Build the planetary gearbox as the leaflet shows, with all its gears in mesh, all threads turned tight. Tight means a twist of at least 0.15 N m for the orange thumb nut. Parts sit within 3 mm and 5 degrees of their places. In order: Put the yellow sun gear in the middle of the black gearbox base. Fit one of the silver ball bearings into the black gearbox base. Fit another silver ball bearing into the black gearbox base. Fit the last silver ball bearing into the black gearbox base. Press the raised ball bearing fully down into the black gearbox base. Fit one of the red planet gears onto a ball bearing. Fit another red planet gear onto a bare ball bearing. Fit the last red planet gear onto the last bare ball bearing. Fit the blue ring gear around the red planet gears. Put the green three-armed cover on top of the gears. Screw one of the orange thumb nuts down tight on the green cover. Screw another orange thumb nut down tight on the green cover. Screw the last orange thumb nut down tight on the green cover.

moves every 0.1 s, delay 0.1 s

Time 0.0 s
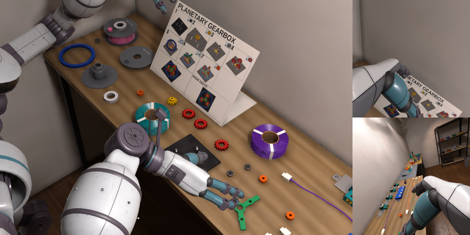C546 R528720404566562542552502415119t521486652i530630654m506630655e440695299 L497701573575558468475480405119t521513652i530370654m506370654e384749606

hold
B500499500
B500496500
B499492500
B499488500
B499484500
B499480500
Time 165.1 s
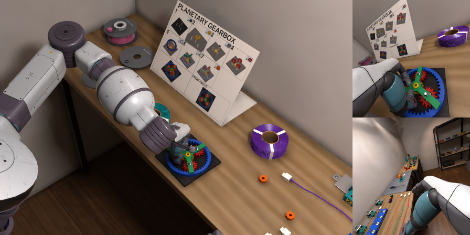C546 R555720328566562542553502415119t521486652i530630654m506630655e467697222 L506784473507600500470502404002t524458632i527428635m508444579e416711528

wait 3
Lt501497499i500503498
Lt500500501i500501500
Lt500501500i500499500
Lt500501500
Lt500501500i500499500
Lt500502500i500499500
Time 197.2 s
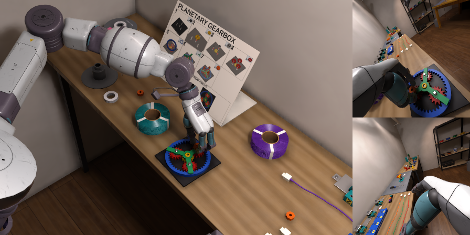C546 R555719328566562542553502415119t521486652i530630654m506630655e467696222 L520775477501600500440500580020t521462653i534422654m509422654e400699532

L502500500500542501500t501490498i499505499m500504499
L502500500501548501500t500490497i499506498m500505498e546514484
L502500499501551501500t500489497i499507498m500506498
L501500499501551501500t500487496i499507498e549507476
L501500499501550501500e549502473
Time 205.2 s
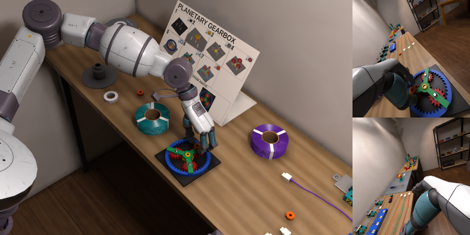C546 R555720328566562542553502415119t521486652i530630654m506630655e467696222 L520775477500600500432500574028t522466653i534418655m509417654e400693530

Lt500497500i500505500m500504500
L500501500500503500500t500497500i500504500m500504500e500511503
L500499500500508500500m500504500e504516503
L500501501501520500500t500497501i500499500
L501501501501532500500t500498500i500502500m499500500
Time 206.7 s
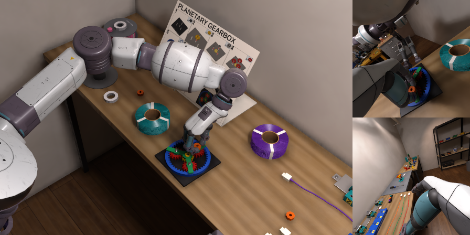C546 R555720328566562542552502415119t521486652i530630654m506630655e467696222 L520776476501600499585500552015t521460652i534425654m509425654e438707514

L500500499502551500500t501495499i500503499m500502499e517476479
L499500499502549500500t500499500i500499500m500499500e512479484
L499498499502534500500t500500499
L500495500t499500500i499499500m500499500
L500495501501487500500t499500500i500499500m500499500e500499500
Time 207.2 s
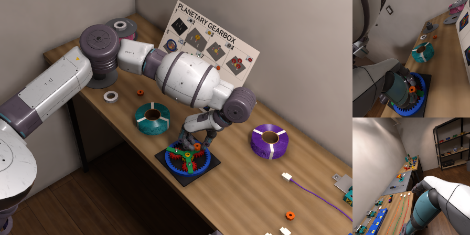C546 R555720328566562542553502415119t521486652i530630654m506630655e467696222 L520775476500600499598500480018t522462653i534423655m509424654e446700506

L500497501501465500500t499502500i500498500m500497500e496502504
L500500502500453500500t500505500i500494500m500494500
L501500502500449500500e487507514
L500501502499449500500t501504501m500496501
L500500502499449500500i500498500e472504523
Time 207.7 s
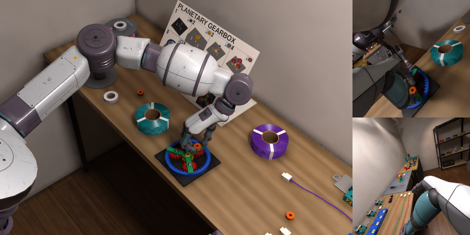C546 R555720328566562542553502415119t521486652i530630654m506630655e467696222 L520774476500600501589499545028t521466653i534418655m509418654e443701509

L499500502499449500500e466499525
L499500501499449499500
L499501501499449499500e455499528
L499501501499449499500e451506529
L499500501499449499500
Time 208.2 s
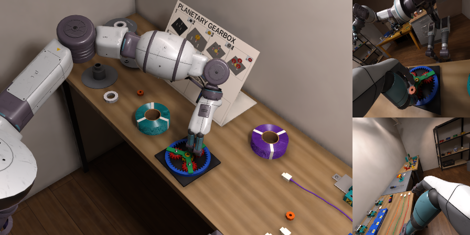C546 R555720328566562542553502415119t521486652i530630654m506630655e467696222 L520775477500600502520498598031t522467654i534416655m509417655e425702521

L499501501499449499500
L499500500499451498500e455489516
L499500499499453498500e459479510
L499499499498465498500
L499500499498482498500
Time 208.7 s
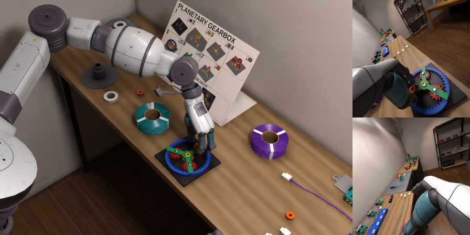C546 R555719328566562542553502415119t521486652i530630654m506630655e467696222 L520775477499600502439498579031t522467654i534416655m509417655e403698530

hold
hold
hold
L500501499t500495500i500504500m500504500
L500502499t500493500i500505500m500505500e501505501
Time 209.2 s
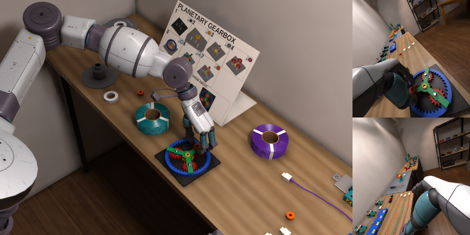C546 R555720328566562542553502415119t521486652i530630654m506630655e467696222 L520775477500600500432500574030t522467654i534416655m509417655e399696531

Li500505500m500505500e500508502
L500502501t500495500i500505500m500505500
L500501501501503500500t500497499i500501500m500501500
L500500500501508500500t500492497i499503498m500502498
L501500500500521501500t500489496i499505498m500503498
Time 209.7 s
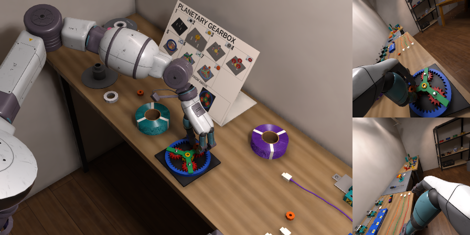C546 R555720328566562542553502415119t521486652i530630654m506630655e467696222 L520776477501600501435500576018t522461654i534421655m509423655e399698532

L501500500500535501500
L502500500500545500500t500489497i499505499m500504499e537517490
L502499500500549500500t501488496i499506498m500505498
L501499499500550501500t501487496i499508498m500506497e549507479
L501500499501551501500
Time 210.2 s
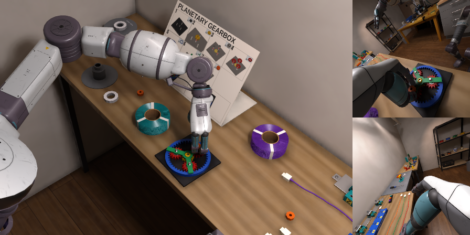C546 R555720328566562542552502415119t521486652i530630654m506630655e467696222 L520776477501600500498500600015t522458652i533422654m509423654e413707529

L501499499501551501500t501486496i499508498m500507498e549503473
L501499499501551501500e545496471
L501499499502550501500e541490470
L500499499502550501500e535490473
L500499499502551501500
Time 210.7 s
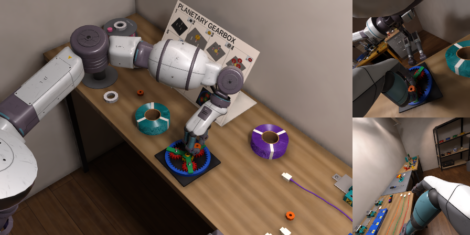C546 R555720328566562542552502415119t521486652i530630654m506630655e467696222 L520776477501600499577499564015t522459653i534423654m509424654e436707516

L500500499502551501500t501489497i499505499m500505498e524487477
L500500499502551500500t500496499i500502499m500502499e518474478
L500499499502547500500t500501500i500499500m500499500e509468482
L499496500502530500500
L500494501501509500500i500499500m500499500
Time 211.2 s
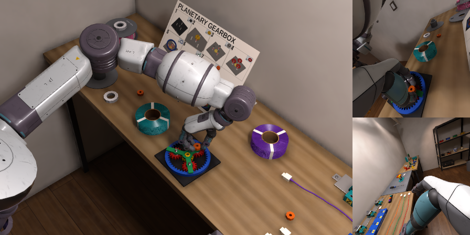C546 R555720328566562542553502415119t521486652i530630654m506630655e467696222 L520776476501600499599499483017t522460653i534422654m509423654e446699506

L500495502500482500500t500500499i500499500m500499500e499499501
L500498501500461500500t500502500i500497500m500497500e495505506
L501499501500451500500t500506500i500495500m500494500
L500500501500449500500t500506500e486509516
L500500501499449500500t499505500e479503519
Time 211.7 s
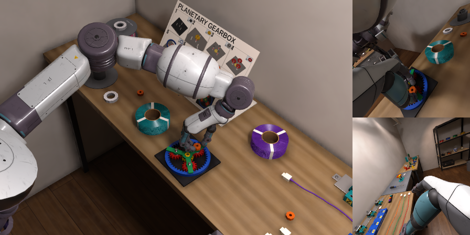C546 R555720328566562542553502415119t521486652i530630654m506630655e467696222 L520774476501600501595499532025t522464653i534418654m509419654e444699508

L499500501499449500500
L499501501499449500500
L499501501498449499500
L499501501498449499500
L499500501498449499500
